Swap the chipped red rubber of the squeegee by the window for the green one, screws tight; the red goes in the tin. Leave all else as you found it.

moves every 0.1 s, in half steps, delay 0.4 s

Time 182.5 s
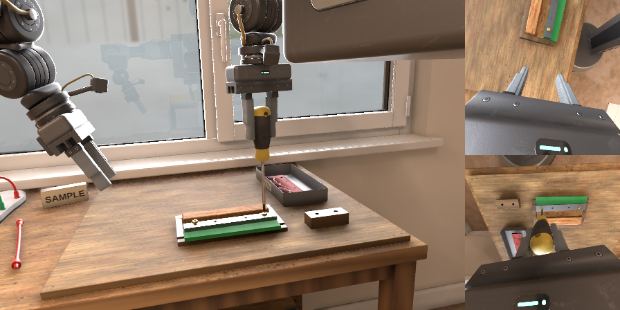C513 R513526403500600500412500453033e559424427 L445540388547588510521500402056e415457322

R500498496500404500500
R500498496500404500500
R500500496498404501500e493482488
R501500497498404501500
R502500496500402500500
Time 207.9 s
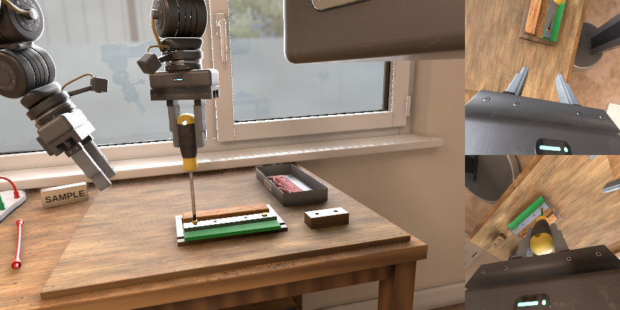C513 R480527396500600501404500527033e536438410 L445540388547588510521500402056e415458322

R501504497497608499500e500500500
R501504497499570498500
hold
hold
hold
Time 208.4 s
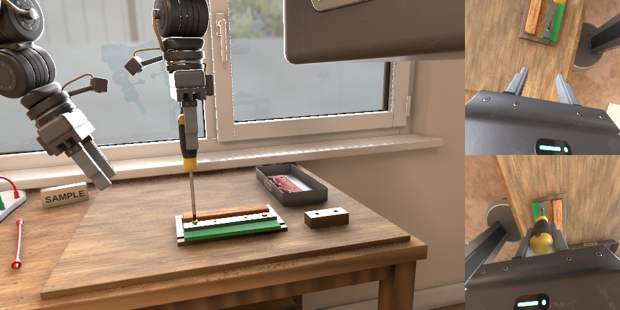C513 R481527396500600501483499599033e537438411 L445540388547588510521500402056e415458322

R500496500500496500500
R501488502500486500500
R499488503500448500500
R499492503500410500500
R500498500500392500500
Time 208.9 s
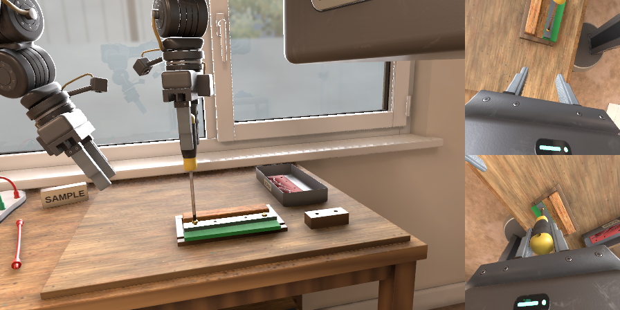C513 R481528395500600500514500599033e536438411 L445540388547588510521500402056e415458322

R499498503500388500500e497468486
R499500503500388500500
R497498502500386500500
R497498499500388500500
R498498501500386500500e497486490
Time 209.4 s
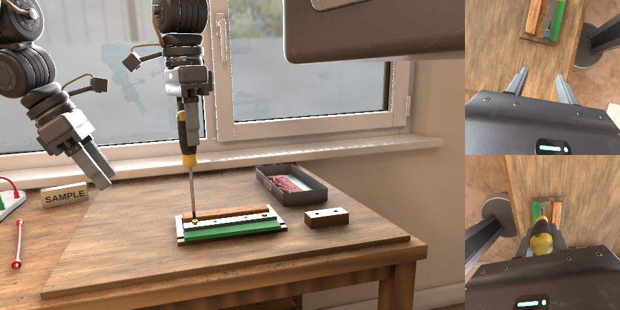C513 R481526396500600500451500587033e536434410 L445540388547588510521500402056e415458322

R498500501500386500500e499500498
R497500499500388500500e498506501
R496500498500386500500e498508501
R498498497500388500500
R499500498500386500500e498498497
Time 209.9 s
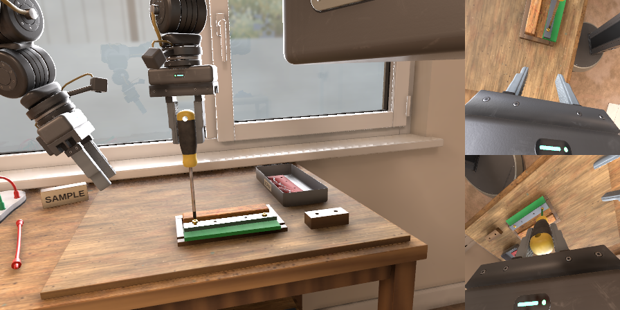C513 R480526396500600500400500504033e535427406 L445540388547588510521500402056e415458322

R499498498500386500500e500500500
R501500497500388500500e501502502
R501500497500388500500e499500498
R501500497500386500500e501502502
R501498497500386500500
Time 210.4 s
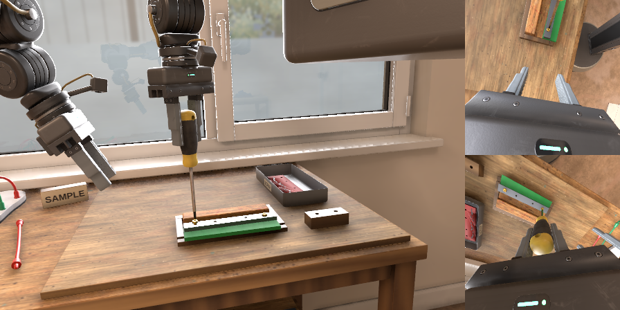C513 R479526396500600500444500417033e534428405 L445540388547588510521500402056e415457322

R502498496500386500500e502494499
R502500496500386500500e502502503
R503502498498388501500e501508506
R503502501499388498500e503496501
R504502500500386500500e500500500
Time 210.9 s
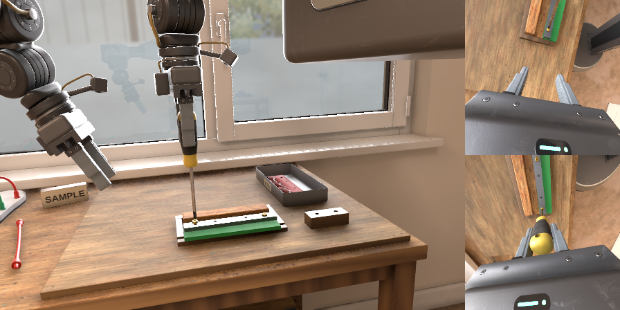C513 R479526395500600501540500408033e534427405 L445540388547588510521500402056e415457322

R503502498500392500500
R502506499500432500500
R500510500500482500500
R500508500500542500500
R498506501500588500500
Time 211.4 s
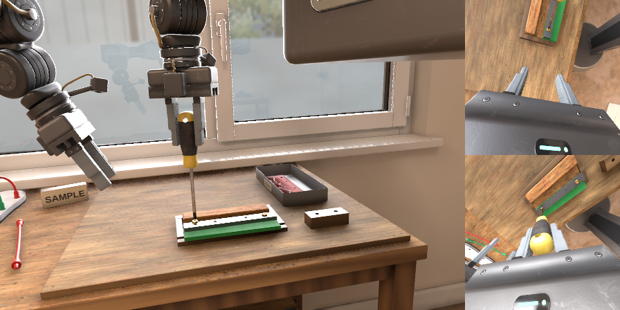C513 R480527395500600500599500486033e535427405 L445540388547588510521500402056e415458322

R498504501500608500500
R498504501500614500500
R498504501500614500500
R499504503498616501500
R499504503498616501500
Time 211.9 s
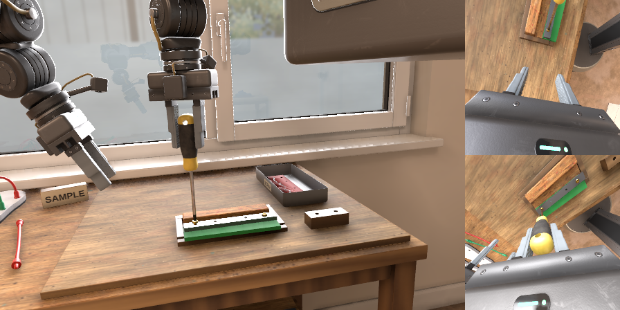C513 R480528395500600500597500476033e535429406 L445540388547588510521500402056e415458322

R500504504498616501500e503522510
R499504503500616500500e503510505
R499504503500616500500e501504502
R501504502500616500500e502504503
R502504503500616500500e501500502
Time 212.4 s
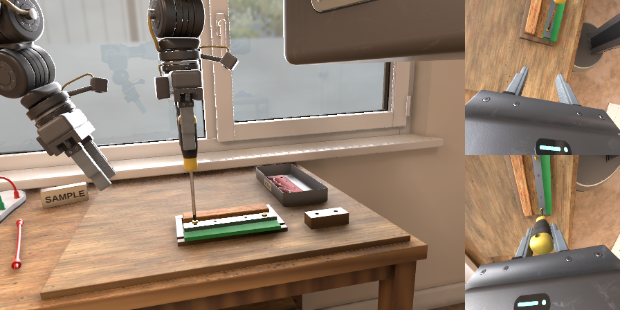C513 R479528395500600500521500402033e535437409 L445540388547588510521500402056e415458322

R502504503500616500500e501500502
R502504503500616500500e501504502
R503504501500616500500e501502502
R503504501500616500500e501504502
R503504501500616500500e502506503
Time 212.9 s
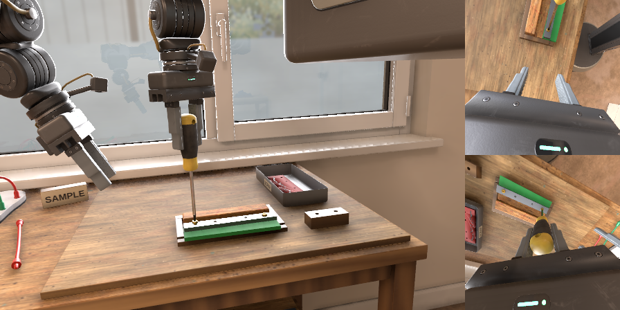C513 R479528396500600500427500432033e535438410 L445540388547588510521500402056e415457322

R504504500500616500500e501502502
R504504500500616500500e501500502
R504504500500618500500e501502502
R503504498500616500500e500500500
R503504498500616500500e501502502
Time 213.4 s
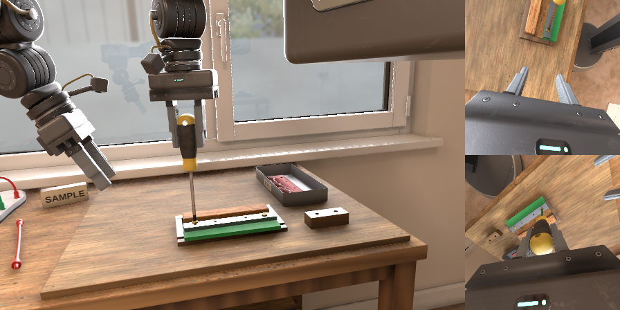C513 R480528396500600500404500526033e536438410 L445540388547588510521500402056e415458322

R501504497500616500500e500502500
R502504499498608501500e502506503
R502504499500572500500
hold
R500504500
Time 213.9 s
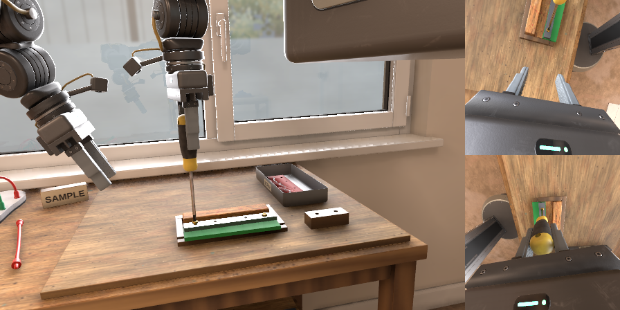C513 R481528396500600501473499596033e536438411 L445540388547588510521500402056e415457322

hold
hold
R501496502500496500500
R501488502500486500500e501480497
R499488503500450500500e502470495
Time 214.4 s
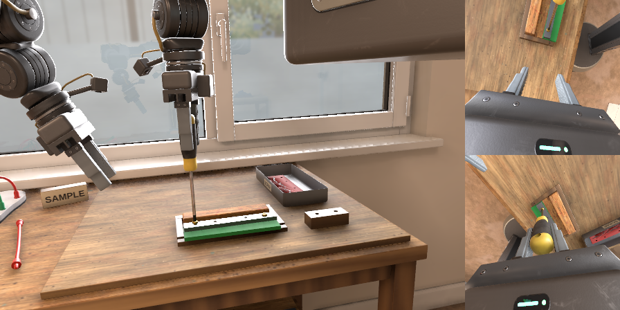C513 R481528395500600500514500599033e536439411 L445540388547588510521500402056e415458322

R498492501500412500500e499468489
R500498500499390498500e498472488
R499498503500386500500
R498500504500386500500
R498500501500388500500
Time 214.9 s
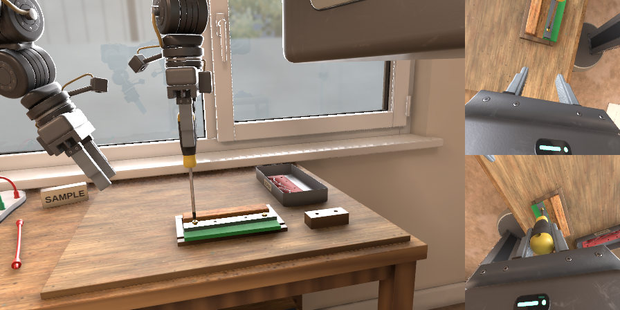C513 R481526396500600500489500599033e536435410 L445540388547588510521500402056e415457322

R498498501500388500500e496484489
R498498501500388500500e499490494
R497498499500386500500e499500498
R497500499500386500500e500502500
R497500499500388500500e499500498
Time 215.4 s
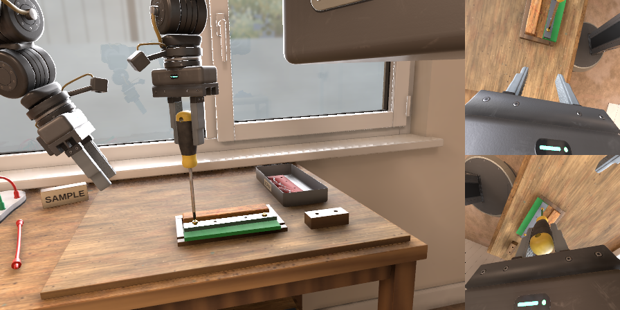C513 R480526396500600500410500544033e535429407 L445540388547588510521500402056e415458322

R499500498500388500500e498498497
R498498497500386500500e500502500
R500498496500386500500e501502502
R501500497500386500500e500500500
R501500497500386500500e500500500
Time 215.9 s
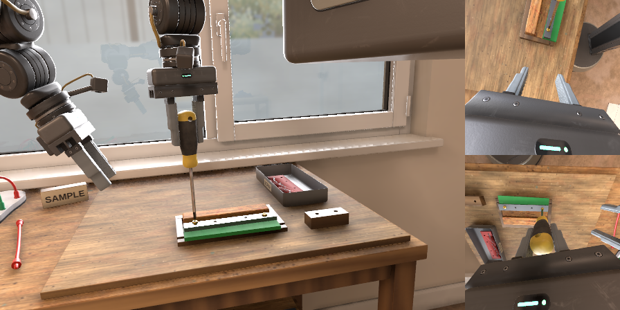C513 R479526396500600500410500456033e535428406 L445540388547588510521500402056e415457322

R501500497500386500500
R501500497500386500500e502496499
R502498499500388500500e502502503
R503500498498388501500e504502507
R503500498500388500500e500498500
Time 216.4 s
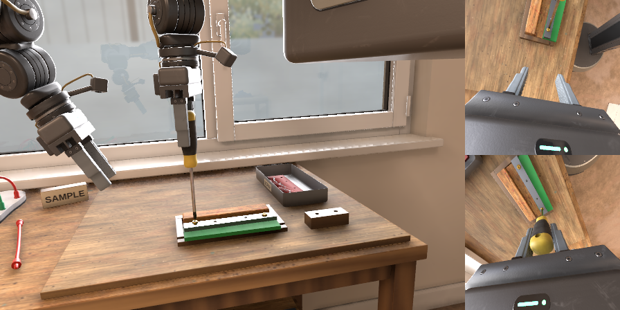C513 R479526395500600500501500400033e534428405 L445540388547588510521500402056e415457322

R503502498500388500500e499498498
R502502499500386500500e500500500
R503502501500394500500e499498498
R503506501500432500500
R502510499500480500500
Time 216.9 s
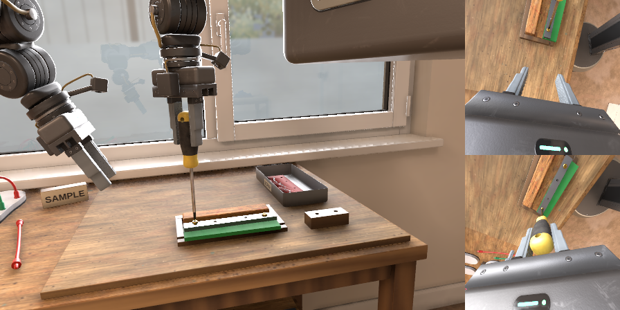C513 R480526395500600500585500448033e535428405 L445540388547588510521500402056e415458322

R501510497500540500500
R497504499500586500500
R497504502500610500500
R497504502498616501500
R499504503498618501500
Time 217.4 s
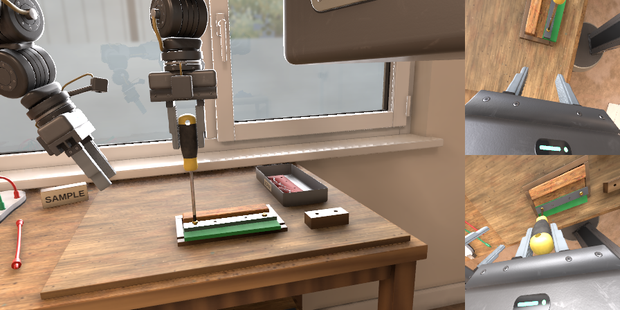C513 R480528395500600500600500501033e535428405 L445540388547588510521500402056e415458322

R499504503498618501500e502530512
R499504503500616500500
R499504503500616500500e502522508
R501504502500616500500e500516504
R502504503500616500500e502506503
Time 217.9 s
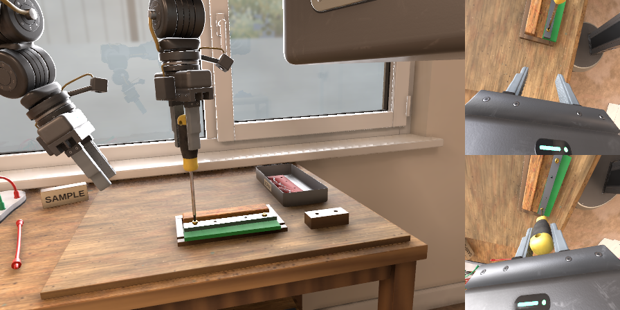C513 R479528395500600500558500418033e535435408 L445540388547588510521500402056e415458322

R502504503500616500500e501504502
R502504503500616500500e500500500
R501504502500618500500e500500500
R501504502500616500500e501504502
R503504501500616500500e501502502
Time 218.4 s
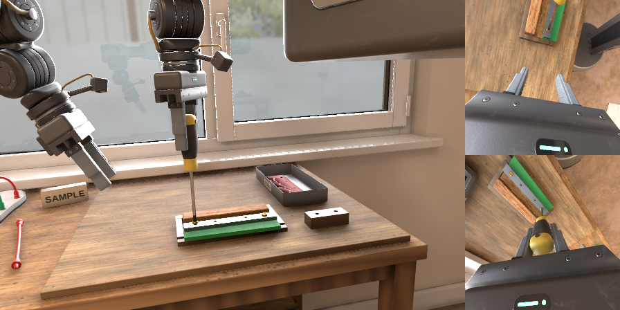C513 R479528396500600500461500408033e535439410 L445540388547588510521500402056e415457322

R504504502500618500500e502504503
R503504501500618500500e501502502
R503504501500616500500e500500500
R504504500500616500500e500500500
R503504498500616500500e501502502
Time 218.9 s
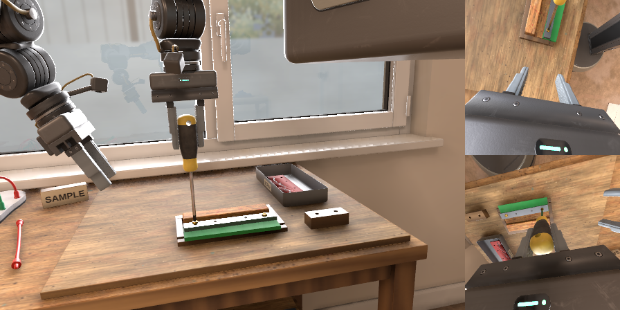C513 R480528396500600500401500486033e536438410 L445540388547588510521500402056e415457322

R502504499500616500500e501502502
R502504499500616500500e501504502
R502504499500616500500e500502500
R502504499500608500500
R502504499500572500500
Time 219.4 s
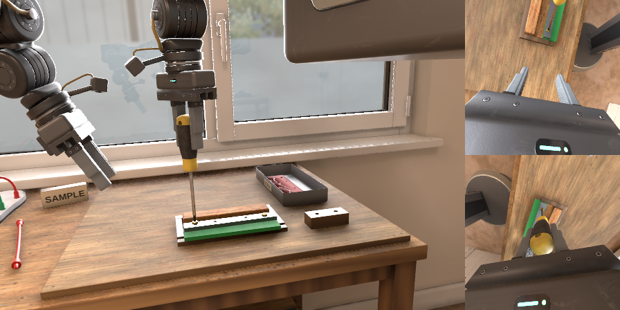C513 R480528396500600500437500577033e536438410 L445540388547588510521500402056e415458322

R502504499498530501500e502504503
R501504502
R500504500500502500500
R500504500
hold
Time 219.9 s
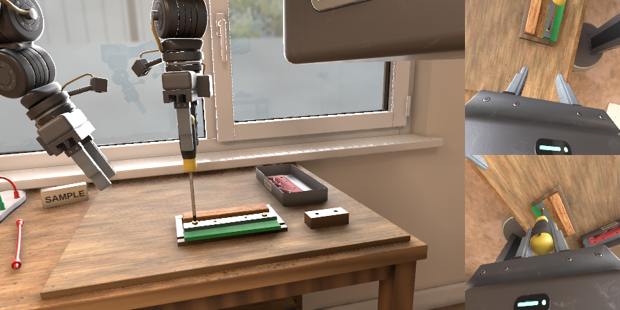C513 R481528395500600500513500599033e536440411 L445540388547588510521500402056e415458322

R501500502500498500500
R501492502500494500500
R501486502500470500500e499476494
R498490501500430500500e499466489
R498496501500400500500e498466488
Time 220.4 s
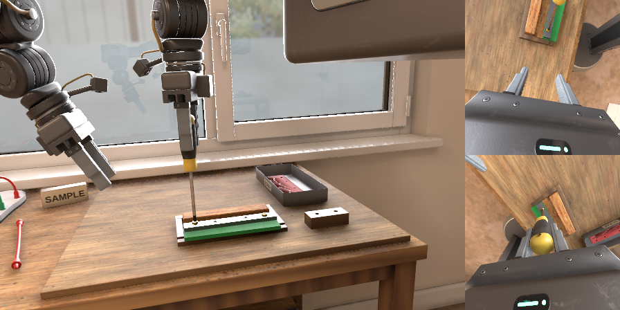C513 R481528395500600500514500599033e536439411 L445540388547588510521500402056e415458322

R499498503500388500500
R499498503500386500500
R498500501500386500500
R497500499500388500500
R497498499500386500500e498488492
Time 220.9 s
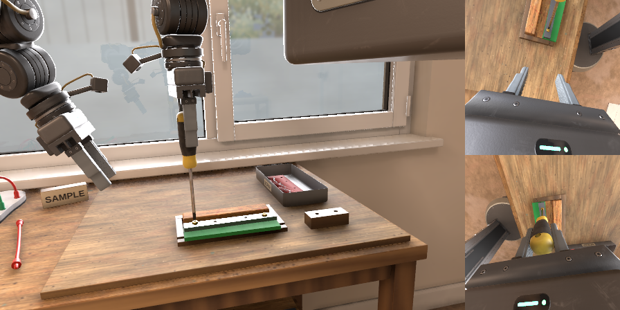C513 R480526396500600500461500592033e536433409 L445540388547588510521500402056e415458322

R499498498500386500500e500500500
R498498501500386500500
R498500501500388500500e498498497
R499500498500388500500e500502500
R498500497500386500500e501504502
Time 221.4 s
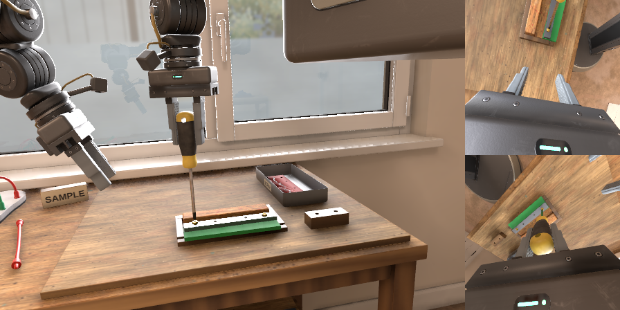C513 R480526396500600500403500525033e535428406 L445540388547588510521500402056e415457322

R499498498500386500500e500502500
R499498498500386500500e500502500
R501500497500386500500e500500500
R501500497500386500500e499496498
R501500497500386500500e500498500
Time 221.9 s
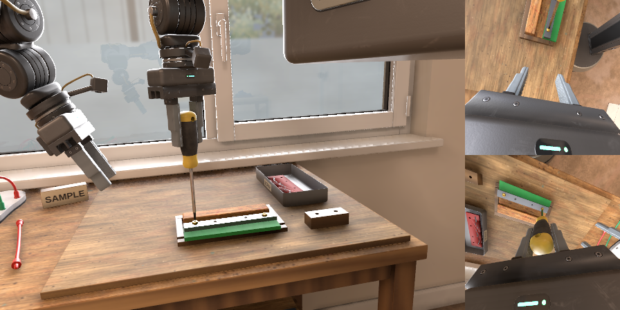C513 R479526396500600500435500424033e535428405 L445540388547588510521500402056e415458322

R501498497500386500500e501502502
R502500496500388500500e501502502
R503500498500386500500e500498500
R503500498500388500500e500498500
R503502501500388500500e501502502
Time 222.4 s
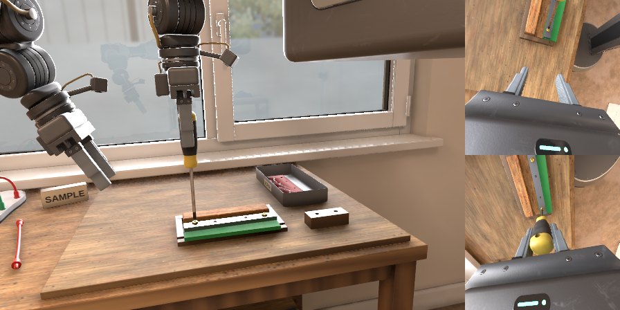C513 R479526395500600500531500405033e534428405 L445540388547588510521500402056e415457322

R503502501499386498500e500500500
R503504501499412498500
R502508499500454500500
R501510497500512500500
R500506500500568500500
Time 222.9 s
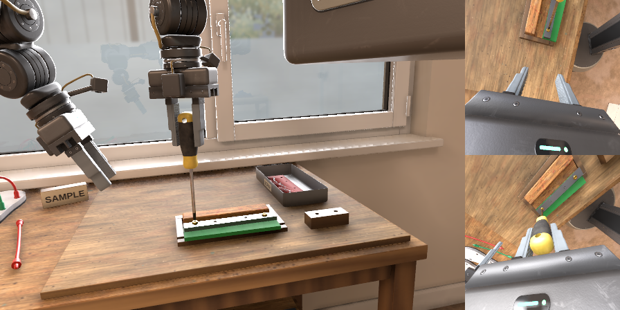C513 R480527395500600500597500476033e535428406 L445540388547588510521500402056e415458322

R498504501500600500500
R498504501498614501500
R498504501500616500500
R499504503500616500500
R499504503500616500500e503526510
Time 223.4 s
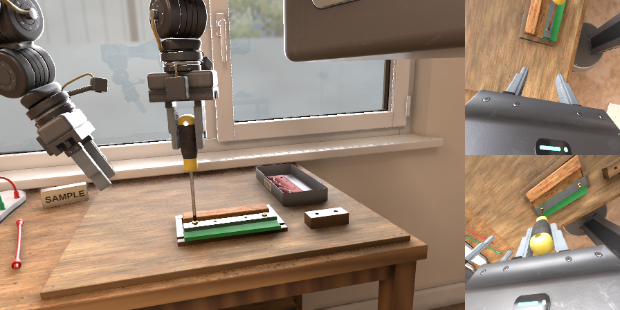C513 R480528395500600501599500485033e534429406 L445540388547588510521500402056e415457322

R499504503498616501500
R499504503500616500500e500518504
R501504502500616500500e502504503
R501504502500618500500e501502502
R501504502500614500500e500500500
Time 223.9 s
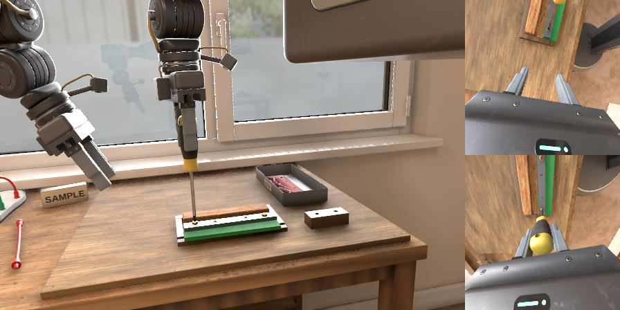C513 R479528395500600500530500405033e535437409 L445540388547588510521500402056e415458322

R502504503500616500500
R501504502500616500500e502504503
R504504502500616500500e501502502
R503504501500616500500e500500500
R503504501500616500500e500500500
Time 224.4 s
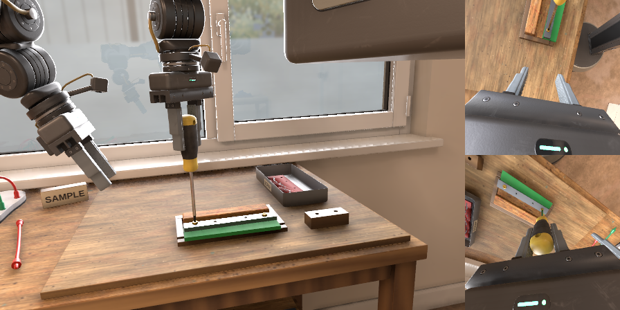C513 R479528396500600500435500424033e535438409 L445540388547588510521500402056e415458322

R503504501500618500500e501500502
R504504500500618500500e502502503
R503504498500618500500e501502502
R503504498500616500500e501504502
R502504499500614500500e500502500
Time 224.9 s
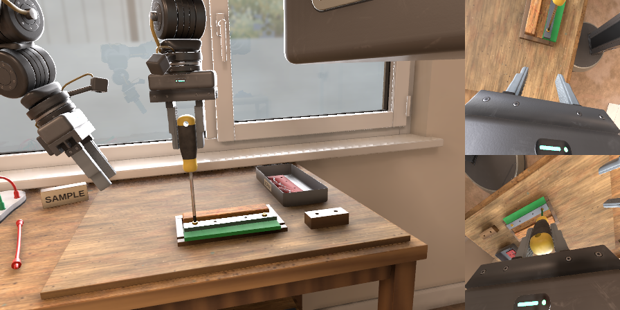C513 R480528396500600500401500516033e536438410 L445540388547588510521500402056e415458322

R502504499500616500500e501504502
R502504499500618500500e501502502
R502504499500594500500e500500500
R502504499500550500500
hold
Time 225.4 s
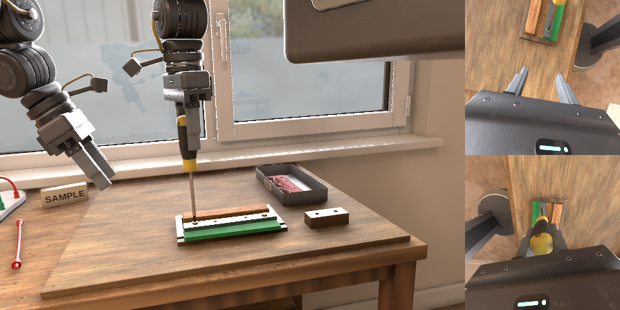C513 R480528396500600500463500593033e536438411 L445540388547588510521500402056e415458322

hold
hold
R501496502500496500500
R501488502500486500500
R499488503499450498500
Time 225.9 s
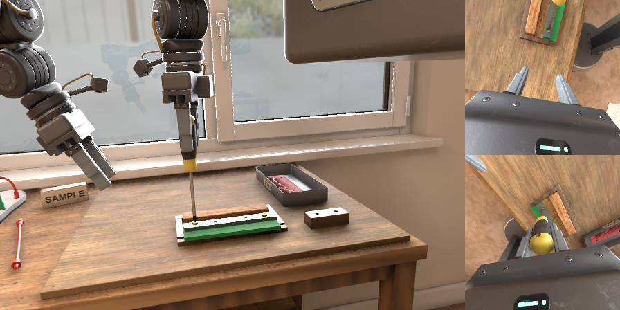C513 R481528395500600500514500599033e536438411 L445540388547588510521500402056e415458322

R498494501500412500500
R498498501500390500500e498468488
R500498500500386500500
R500498500500386500500
R498498501500386500500
R498500501500386500500
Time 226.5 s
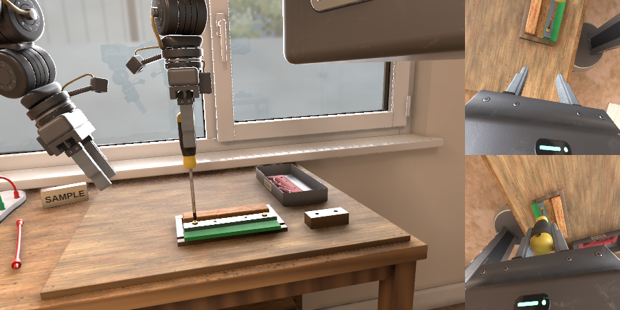C513 R480527396500600500490500599033e536435410 L445540388547588510521500402056e415458322

R498500501500386500500e500492496
R500500500500388500500e500500500
R498498501500388500500e500502500
R497498499500388500500e500502500
R498498497500386500500e501504502
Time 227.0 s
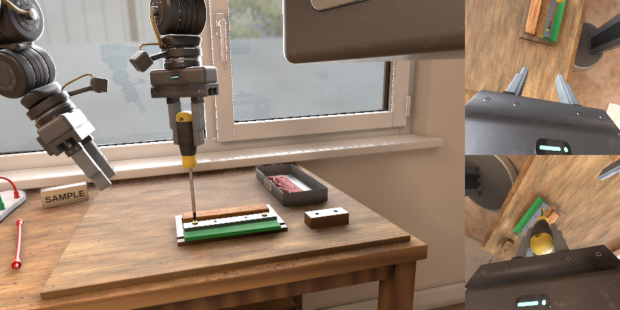C513 R480526396500600500406500534033e535428406 L445540388547588510521500402056e415457322

R499500498500386500500e500500500
R501500497500386500500e500500500
R501500497500386500500e500500500
R501500497500388500500e500500500
R501500497500386500500e502494499
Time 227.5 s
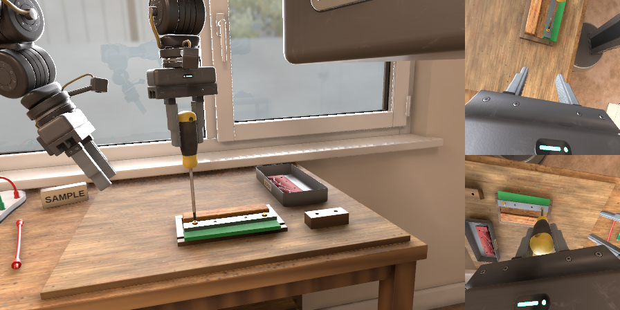C513 R479526396500600500421500439033e535429406 L445540388547588510521500402056e415458322

R501498497500386500500e500500500
R502498499500386500500
R502500499500388500500e500498500
R503500498500388500500e503502505
R503502498499388498500e500510504
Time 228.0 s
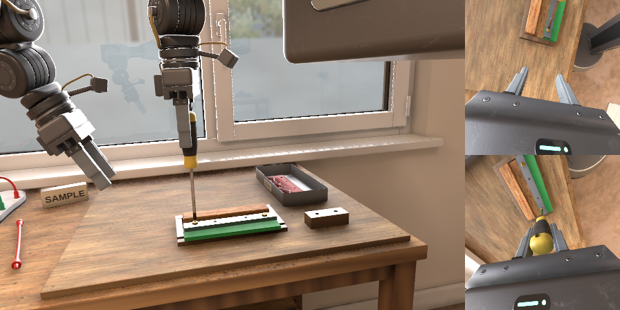C513 R479527395500600500511500401033e534428405 L445540388547588510521500402056e415457322

R503502501499386498500
R502502499500394500500
R502506499500432500500
R502510499500482500500
R501508502500542500500
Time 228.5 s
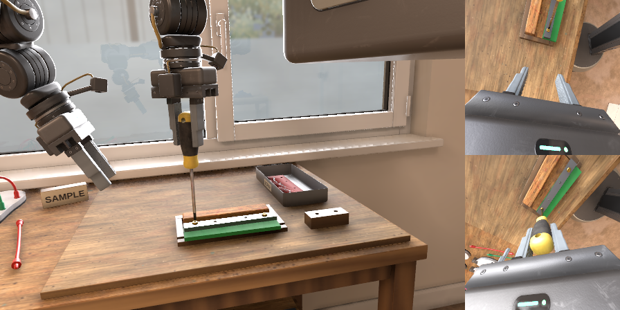C513 R480527395500600500590500457033e535428406 L445540388547588510521500402056e415458322

R498504501500586500500
R498504501498608501500
R498504501498616501500
R499504503500618500500
R499504503500618500500
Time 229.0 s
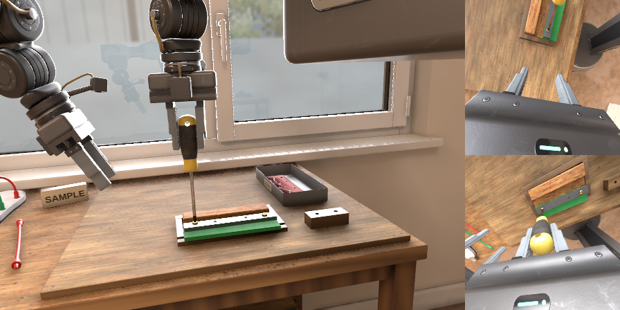C513 R480528395500600500600500494033e534427405 L445540388547588510521500402056e415457322

R499504503500616500500
R499504503500616500500
R501504502500618500500e500516504
R502504503500616500500e503506505
R502504503500618500500e501502502
